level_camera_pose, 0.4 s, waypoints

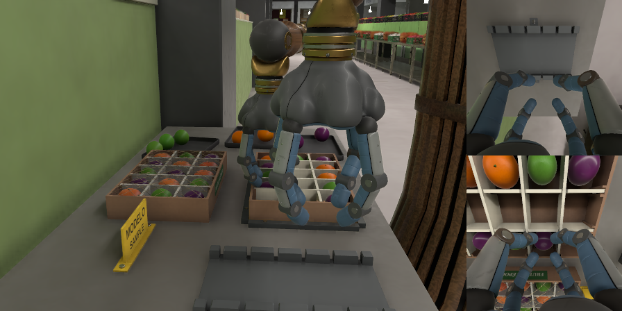R 73 307 888, 0 100 0, -77 0 -64, 42, tips 0 -31 179, 30 -1 178, 0 31 179, -31 0 178. L 110 215 514, 0 100 0, 77 0 64, 55, tips 0 37 179, 37 0 179, 0 -37 178, -37 0 179. Camera 1195, 0 28 96, 100 0 0
R518577472500600500423500436042t500500500i500500500m500500500r500500500 L528554379500600500577500564055t500500500i500500500m500500500r500500500

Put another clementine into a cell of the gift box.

R518573473500600500423501436042i501501501m500500501r499500501 L528554379501600499577500564055i499500500
